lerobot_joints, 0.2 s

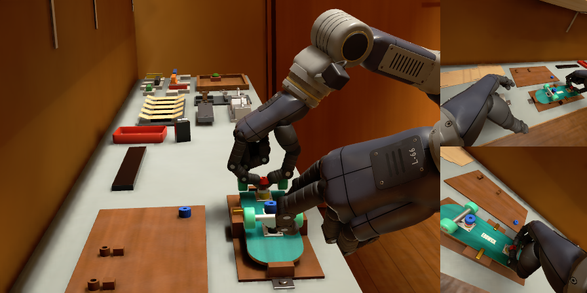R joints 54 38 -77 105 22 -76 27, 502 -167 41, 0 0 -100, 99 13 0, 2, tips 17 34 106, 18 58 107, 7 44 63, -10 43 56, -22 42 51. L joints -64 -12 81 125 50 -78 22, 411 154 121, 10 -70 -71, -99 -14 0, 92, tips 15 7 124, 24 -100 125, 7 -100 126, -10 -40 66, -22 -39 59. Torso joints 559. Base. Camera 466 702 331, 11 -96 -26, -99 -10 -3
{"right_j1.pos": 54.0, "right_j2.pos": 37.7, "right_j3.pos": -77.2, "right_j4.pos": 105.0, "right_j5.pos": 22.3, "right_j6.pos": -76.4, "right_j7.pos": 27.1, "right_grip.pos": 2, "right_thumb_x.pos": 17.3, "right_thumb_y.pos": 33.9, "right_thumb_z.pos": 106.1, "right_index_x.pos": 18.4, "right_index_y.pos": 57.7, "right_index_z.pos": 107.4, "right_middle_x.pos": 6.6, "right_middle_y.pos": 44.5, "right_middle_z.pos": 63.0, "right_ring_x.pos": -10.0, "right_ring_y.pos": 43.1, "right_ring_z.pos": 55.9, "right_little_x.pos": -21.7, "right_little_y.pos": 42.0, "right_little_z.pos": 51.1, "left_j1.pos": -64.1, "left_j2.pos": -12.1, "left_j3.pos": 80.7, "left_j4.pos": 125.0, "left_j5.pos": 50.0, "left_j6.pos": -78.3, "left_j7.pos": 22.0, "left_grip.pos": 96, "left_thumb_x.pos": 14.8, "left_thumb_y.pos": 6.9, "left_thumb_z.pos": 124.2, "left_index_x.pos": 24.1, "left_index_y.pos": -100.5, "left_index_z.pos": 125.3, "left_middle_x.pos": 6.6, "left_middle_y.pos": -100.0, "left_middle_z.pos": 125.5, "left_ring_x.pos": -10.1, "left_ring_y.pos": -40.1, "left_ring_z.pos": 66.1, "left_little_x.pos": -21.7, "left_little_y.pos": -39.3, "left_little_z.pos": 59.1, "t1.pos": 559.1, "forward.pos": 0.0, "left.pos": 0.0, "turn_left.pos": 0.0}

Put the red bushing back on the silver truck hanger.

{"right_j1.pos": 54.5, "right_j2.pos": 37.1, "right_j3.pos": -77.6, "right_j4.pos": 104.8, "right_j5.pos": 21.9, "right_j6.pos": -75.8, "right_j7.pos": 26.8, "right_grip.pos": 0, "right_thumb_x.pos": 18.0, "right_thumb_y.pos": 38.1, "right_thumb_z.pos": 104.2, "right_index_x.pos": 19.7, "right_index_y.pos": 53.5, "right_index_z.pos": 105.6, "right_middle_x.pos": 6.6, "right_middle_y.pos": 44.5, "right_middle_z.pos": 63.1, "right_ring_x.pos": -10.1, "right_ring_y.pos": 43.4, "right_ring_z.pos": 55.7, "right_little_x.pos": -21.2, "right_little_y.pos": 41.6, "right_little_z.pos": 51.5, "left_j1.pos": -64.0, "left_j2.pos": -12.1, "left_j3.pos": 80.7, "left_j4.pos": 125.0, "left_j5.pos": 50.0, "left_j6.pos": -78.2, "left_j7.pos": 22.0, "left_grip.pos": 96, "left_thumb_x.pos": 15.0, "left_thumb_y.pos": 7.2, "left_thumb_z.pos": 124.1, "left_index_x.pos": 24.0, "left_index_y.pos": -100.8, "left_index_z.pos": 125.2, "left_middle_x.pos": 6.7, "left_middle_y.pos": -100.0, "left_middle_z.pos": 125.5, "left_ring_x.pos": -10.2, "left_ring_y.pos": -40.0, "left_ring_z.pos": 66.1, "left_little_x.pos": -21.5, "left_little_y.pos": -39.3, "left_little_z.pos": 59.2, "t1.pos": 559.1, "forward.pos": 0.0, "left.pos": -0.1, "turn_left.pos": 0.0}
